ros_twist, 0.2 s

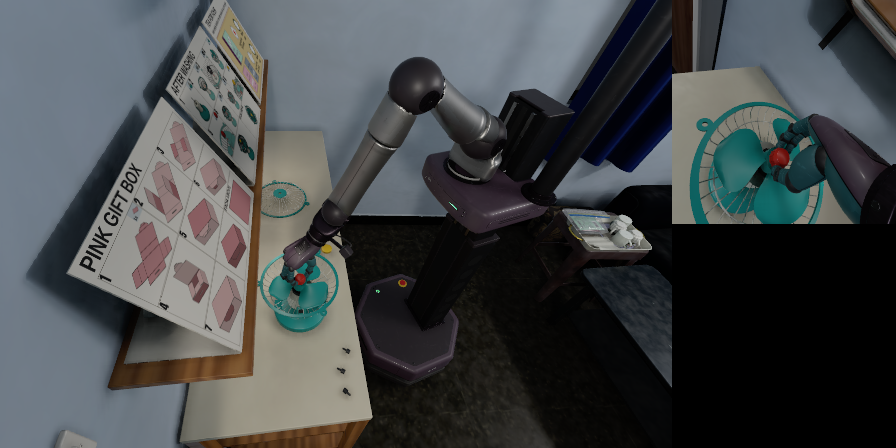R 581 43 178, 0 0 -100, 99 15 0, 23, tips 15 26 124, 24 65 125, 6 65 125, -10 43 56, -22 42 51. Base. Camera 730 540 957, -30 -62 -73, -93 37 8

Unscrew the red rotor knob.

twist: {linear: {x: -0.003, y: 0.000, z: 0.001}, angular: {x: -0.02, y: -0.01, z: 0.98}}
gripper: {position: 0.008}
thumb: {thumb_x: 0.000, thumb_y: 0.000, thumb_z: 0.000}
index: {index_x: 0.000, index_y: 0.000, index_z: 0.000}
middle: {middle_x: 0.000, middle_y: 0.000, middle_z: 0.000}
ring: {ring_x: 0.000, ring_y: 0.000, ring_z: 0.000}
little: {little_x: 0.000, little_y: 0.000, little_z: 0.000}
cmd_vel: {linear: {x: 0.000, y: 0.000}, angular: {z: 0.00}}
